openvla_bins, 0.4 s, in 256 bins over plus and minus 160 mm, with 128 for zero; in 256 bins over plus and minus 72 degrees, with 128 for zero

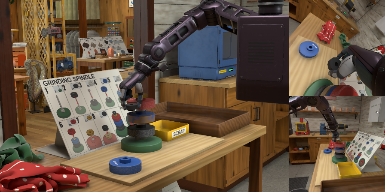R -45 34 1446, 2 98 17, -89 9 -44, 23, tips 14 14 104, 13 62 105, 5 38 52, -8 36 47, -18 35 43. Base. Camera 1325, -2 -99 -17

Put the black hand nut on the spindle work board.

125 180 118 128 144 130 28 128 128 128 128 128 128 128 128 128 128 128 128 128 128 128 128 128 128
